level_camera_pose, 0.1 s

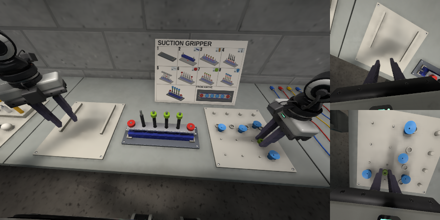R 381 430 233, 0 100 0, 7 0 100, 20. L -357 346 268, 0 100 0, 85 0 52, 38. Base. Head 3 47. Camera 445, 0 74 68, 100 0 0
R595608308500600500507500600020 L411587317500600500585500552038 B500500500 E500500

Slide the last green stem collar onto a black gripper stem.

R595605308500600500507500600000 L411586317
